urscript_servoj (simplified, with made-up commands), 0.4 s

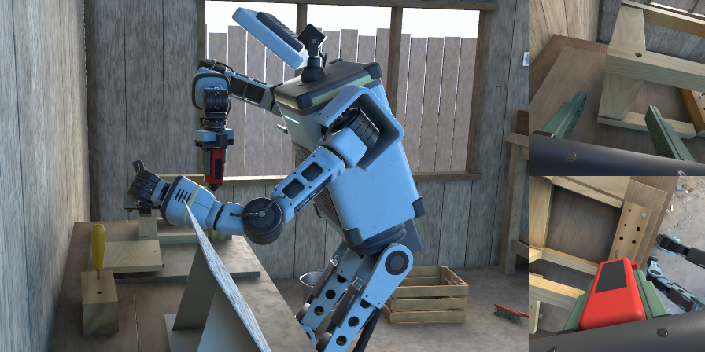R joints 133 28 -102 122 -76 80 -29, 367 -84 1016, 1 -2 -100, -87 -50 1, 42. L joints 69 16 -34 74 91 -78 -64, 572 25 933, -4 -88 -48, -100 5 -1, 74. Torso joints 441. Base. Camera 626 1808 1405, -21 -96 -21, -98 21 2
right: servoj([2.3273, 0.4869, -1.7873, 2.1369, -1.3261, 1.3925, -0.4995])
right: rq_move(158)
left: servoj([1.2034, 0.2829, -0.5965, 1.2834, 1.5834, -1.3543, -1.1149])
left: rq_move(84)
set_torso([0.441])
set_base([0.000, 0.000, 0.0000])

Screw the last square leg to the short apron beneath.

right: servoj([2.3214, 0.4885, -1.7925, 2.1402, -1.3317, 1.3880, -0.4986])
right: rq_move(186)
left: servoj([1.2048, 0.2827, -0.5963, 1.2836, 1.5834, -1.3548, -1.1140])
